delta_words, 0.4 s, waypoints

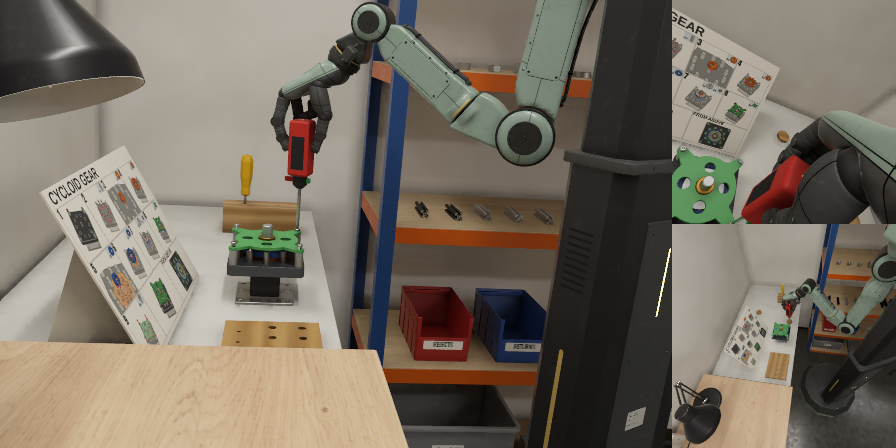R -54 193 1314, 1 100 -1, -94 1 33, 36, tips 20 28 149, 31 82 150, 8 83 150, -13 52 68. Base. Camera 487, 2 26 97, 100 -7 0

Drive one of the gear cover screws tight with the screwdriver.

R down 5 tipaway 0 close 15t503533490i498482495m499485495r500500500 B500500500
